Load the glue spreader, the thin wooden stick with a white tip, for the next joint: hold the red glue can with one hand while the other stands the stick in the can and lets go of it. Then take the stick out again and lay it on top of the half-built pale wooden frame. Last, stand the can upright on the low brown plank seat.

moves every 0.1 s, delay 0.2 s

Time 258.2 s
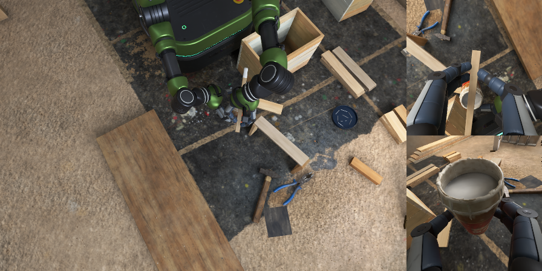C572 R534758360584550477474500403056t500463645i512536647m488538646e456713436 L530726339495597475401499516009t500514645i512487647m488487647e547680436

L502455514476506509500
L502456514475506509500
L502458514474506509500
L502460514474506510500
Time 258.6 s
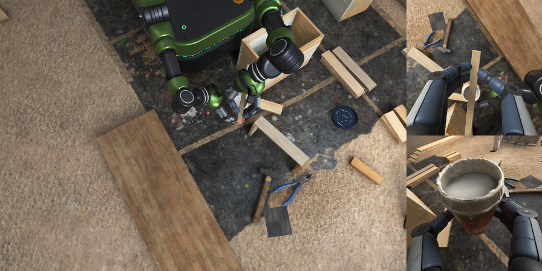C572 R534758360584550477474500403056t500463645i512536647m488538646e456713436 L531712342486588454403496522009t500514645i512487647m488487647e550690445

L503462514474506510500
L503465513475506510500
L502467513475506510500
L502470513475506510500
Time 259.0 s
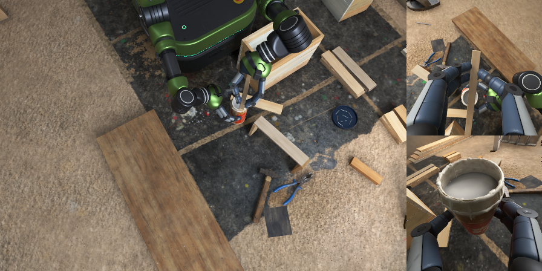C572 R534758360584550477474500403056t500463645i512536647m488538646e456713436 L531700345474571434405493530009t500514645i512487647m488487647e552697455

L502471512474506510500
L503474512474506509500
L502476512474506509500
L502478512474506510500
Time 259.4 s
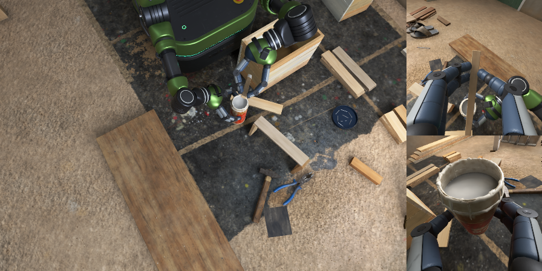C572 R534758360584550477474500403056t500463645i512536647m488538646e456713436 L531692348465551422407493536009t500514645i512487647m488487647e553701461

L502479512474506510500
L502482512474506510500
L502486512475506510500
L502490511476506509500
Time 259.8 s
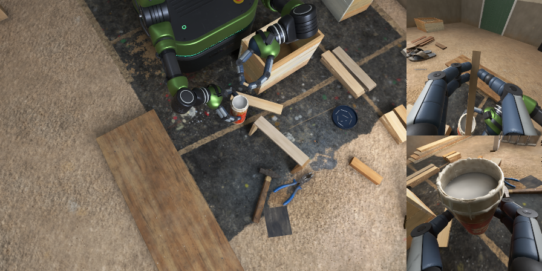C572 R534758360584550477474500403056t500463645i512536647m488538646e456713436 L531685351456525414410495544009t500514645i512487647m488487647e554704468

L502493509479505508500
L502495507483504506500
L501497505488503505500
L500498504492502503500
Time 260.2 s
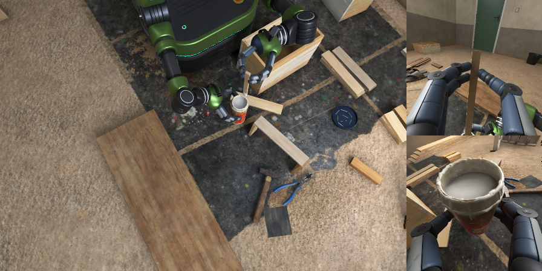C572 R534758360584550477474500403056t500463645i512536647m488538646e456713436 L532681354450497414414499551009t500514645i512487647m488487647e554707474

hold
hold
hold
hold
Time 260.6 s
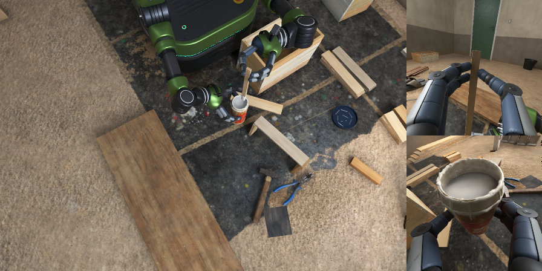C572 R534758360584550477474500403056t500463645i512536647m488538646e456713436 L532680355448490415415500552009t500514645i512487647m488487647e554707474

hold
L500507501
L500516501500500501500
L500530501
L499541501500499501500
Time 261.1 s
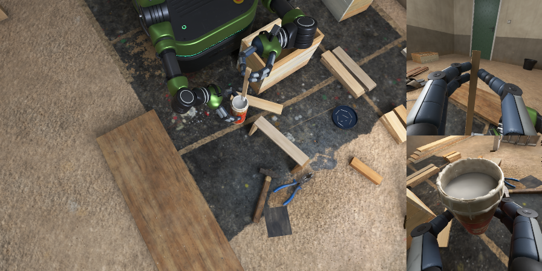C572 R534758360584550477474500403056t500463645i512536647m488538646e456713436 L532682355448490415415500552009t500514645i512487647m488487647e554707475

L499549501501499500500
L499555501503499499500
Rt500535488i500471492m500471493 L499558500504500498500
L498560499506500497500
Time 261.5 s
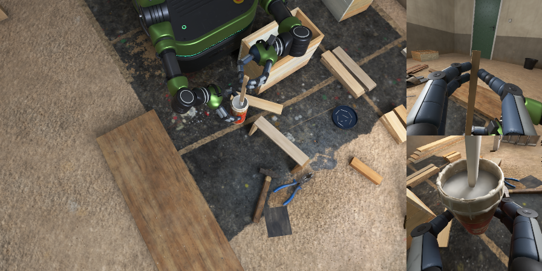C572 R534758360584550477474500403056t500463645i512536647m488538646e456713436 L532695355449490415414499551009t500514645i512487647m488487647e553708477

L498558498506500497500
L498554499505500497500
L499544499
L499533500502500498500
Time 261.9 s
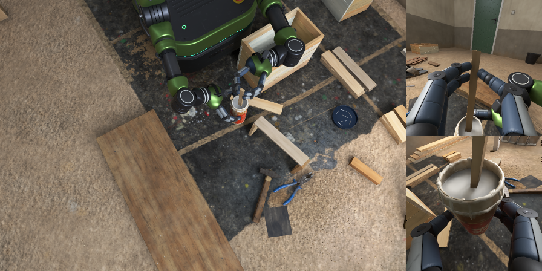C572 R534758360584550477474500403056t500463644i512536647m488538646e456713436 L531714355449497414414499551009t500514645i512487647m488487647e553708477

L500520500
L500511501
hold
hold
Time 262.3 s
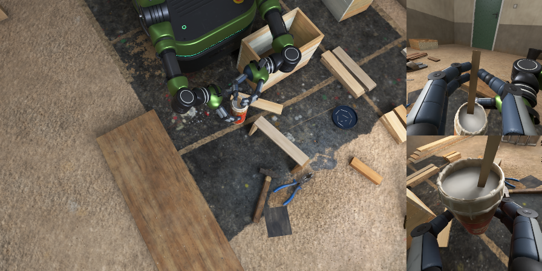C572 R534758360584550477474500403056t500463644i512536647m488538646e456713436 L531722355449499414414499551009t500514645i512487647m488487647e553707476

hold
hold
Lt500492497i500508496m500508496
Lt500497499i500503499m500503499
Lt500501500i500499500m500499500
